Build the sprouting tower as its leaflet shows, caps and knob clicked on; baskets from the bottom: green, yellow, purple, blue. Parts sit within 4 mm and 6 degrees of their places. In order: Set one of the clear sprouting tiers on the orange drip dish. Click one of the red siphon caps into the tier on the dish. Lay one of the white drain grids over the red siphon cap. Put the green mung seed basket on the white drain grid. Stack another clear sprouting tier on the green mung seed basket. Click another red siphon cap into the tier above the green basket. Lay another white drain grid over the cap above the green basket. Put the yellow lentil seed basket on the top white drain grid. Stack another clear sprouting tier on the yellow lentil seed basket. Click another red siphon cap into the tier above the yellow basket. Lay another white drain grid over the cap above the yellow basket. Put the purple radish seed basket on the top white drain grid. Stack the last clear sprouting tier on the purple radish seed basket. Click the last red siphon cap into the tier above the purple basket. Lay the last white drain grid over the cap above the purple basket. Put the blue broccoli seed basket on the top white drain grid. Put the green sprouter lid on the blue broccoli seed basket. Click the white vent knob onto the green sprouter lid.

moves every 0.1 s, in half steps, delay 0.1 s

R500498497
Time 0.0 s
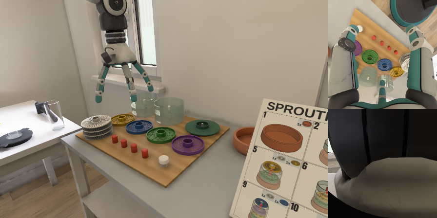C521 R467541404500600500449500586158t500410647i585472647m553573647r447573647l415472647e401415359

B502499505
B506495519
B512491537
B517487552
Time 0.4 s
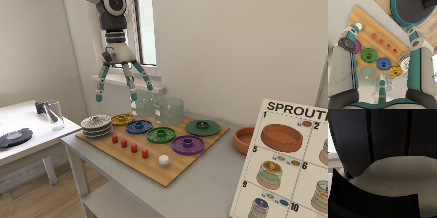C521 R466541407500600500446500584158t500410647i585472647m553573647r447573647l415472647e402415360

B520485561
B521484563
B520485560
B517487551
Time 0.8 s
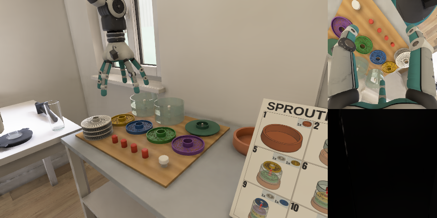C521 R462541424500600500432500573158t500410647i585472647m553573647r447573647l415472647e406415366

B512491536
B506496518
hold
hold
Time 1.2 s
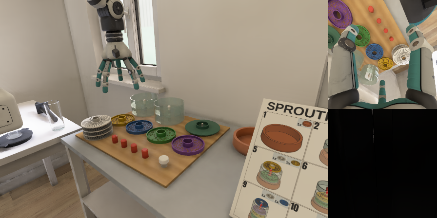C521 R459541433500600500426500567158t500410647i585472647m553573647r447573647l415472647e409415371

hold
hold
R503488505
R504478517
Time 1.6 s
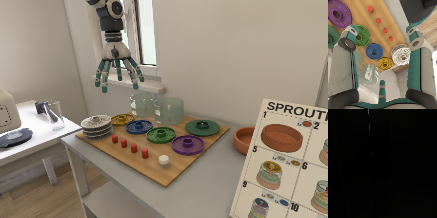C521 R459541433500600500426500567158t500410647i585472647m553573647r447573647l415472647e409415371

R507482546500496500500
R512496576500492500500
R516512595500490500500
R518524601500486500500
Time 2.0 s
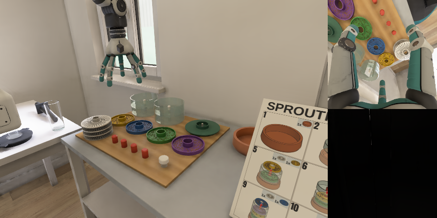C521 R461539445500600499423500564158t500410647i585472647m553573647r447573647l415472647e411417376

R516532600502484499500
R515536598503482501500
R516538595503480501500
R516542595503480501500
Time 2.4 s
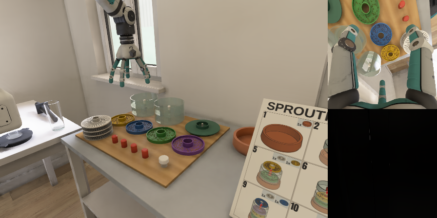C521 R465546467500600499416500554158t500410647i585472647m553573647r447573647l415472647e418429392

R516544595502480499500
R515546594502482499500
R516548593503484501500
R517550590503486501500
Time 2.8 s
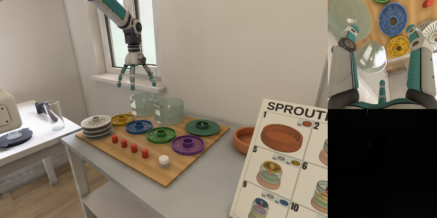C521 R468556488500600499409500542158t500410647i585472647m553573647r447573647l415472647e423446407

R515550579503490498500
R514548570
R508540552503498501500
R506534530
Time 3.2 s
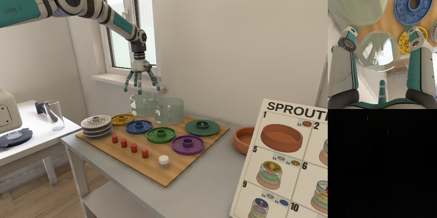C521 R471567505500600499407500536158t500410647i585472647m553573647r447573647l415472647e426470418

R503518512
hold
R501498497502500499500
hold
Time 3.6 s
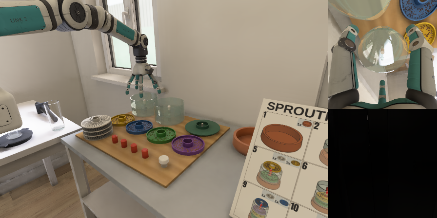C521 R471571509499600500407499536158t500410647i585472647m553573647r447573647l415472647e427481421

hold
hold
R499496496
R498494494
hold
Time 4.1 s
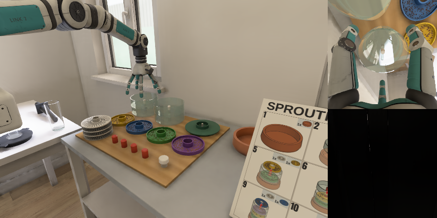C521 R471571508500600500407500536158t500410647i585472647m553573647r447573647l415472647e427480421

hold
hold
R499508498
R497522499
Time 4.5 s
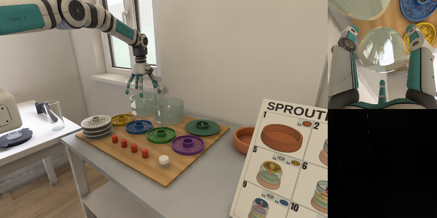C521 R471571508500600500407500536158t500410647i585472647m553573647r447573647l415472647e427479421

R496540498
R498548497t500502500i498501500m499499500r501499500l502501500
R498540497t500505500i495502500m497496500r503496500l505502500
R501524497t500508500i492503500m495493500r505493500l508503500
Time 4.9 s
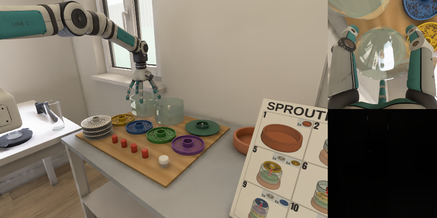C521 R471580509500600500407500536158t500411647i584473647m552572647r448572647l416473647e427485422

R501510497t500510500i491503500m494492500r506492500l509503500
Rt500506500i499500500m499499500r501498500l502500500
Rt500507503i487504504m492489504r508489504l513504504
Rt500517505i471509505m482475505r518475505l529509505
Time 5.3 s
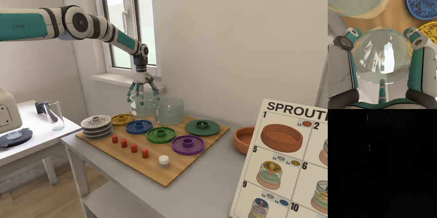C521 R471582509500600500407500536151t500418646i579474646m549568646r451568646l421474646e427488422

R499496496t500525504i460513503m475465503r525466503l540513503
R499484496m476467502
R501464494
R508432490500502500500t500525503l538512502
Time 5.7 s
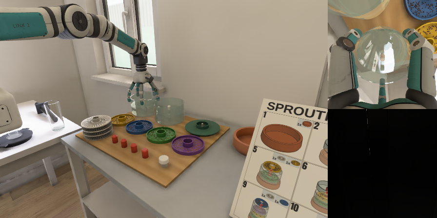C521 R471580509500600500407500536147t500418648i577475648m548566648r452566648l423475648e427487422

R517408482500504500500
R534404468500506500500
R553414453500510500500
R568434440500514500500
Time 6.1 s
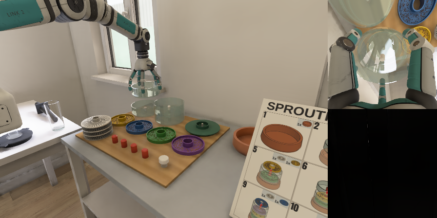C521 R476563504500600500408500539147t500418648i577475648m548566648r452566648l423475648e428474419

R575448433500516500500
R579464428500516500500
R584474427500518500500
R585486426500518500500
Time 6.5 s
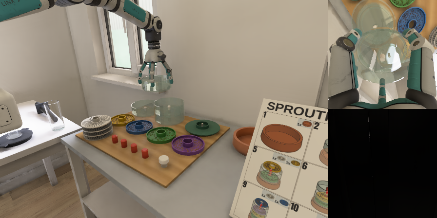C521 R493553490500600500413500550147t500418648i577475648m548566648r452566648l423475648e434463411

R585492426500518500500
R584498424500516500500
R584504424500516500500
R584512424499514498500
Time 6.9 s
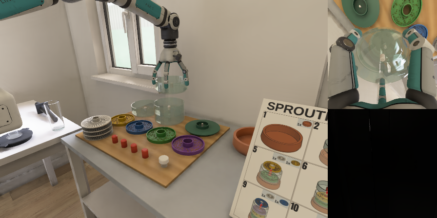C521 R511553474499600501420499560147t500418648i577475648m548566648r452566648l423475648e442462403

R585516426499510498500
R580522429500506500500
R570526436500504500500
R548528453
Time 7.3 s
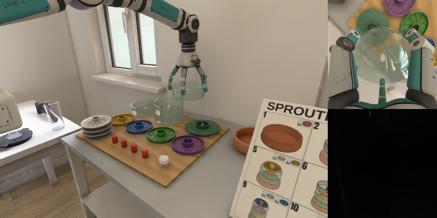C521 R529557459499600500425499566147t500418648i577475648m548566648r452566648l423475648e451468397

R527522475
R511510491
R502502496
hold
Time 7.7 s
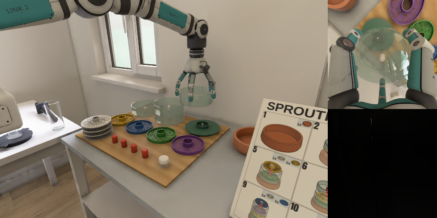C521 R534561455500600500425500566147t500418648i577475648m548566648r452566648l423475648e455474395

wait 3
R496496498
R496496501
hold
hold
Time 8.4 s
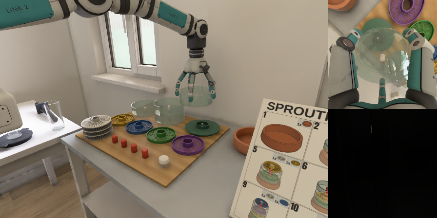C521 R534561455500600500425500566147t500418648i577475648m548566648r452566648l423475648e455473395

R498498497
hold
B500497500
B500488500
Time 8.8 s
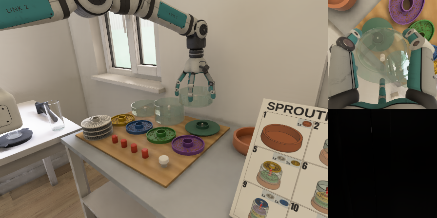C521 R534561455500600500425500566147t500418648i577475648m548566648r452566648l423475648e455473395

B501475500
Rm477466502r525468502l538511502 B502463500
B502452500
B502444499
